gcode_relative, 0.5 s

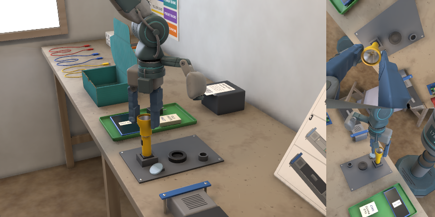R 579 -44 129, 0 1 -100, 64 -77 -1, 43. Camera 209 -918 590, 38 83 -41, 90 -43 -2

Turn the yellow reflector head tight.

G91 G1 X-8.6 Y-4.0 Z0.8 A-0.4 B-0.1 C-25.1 S38.8
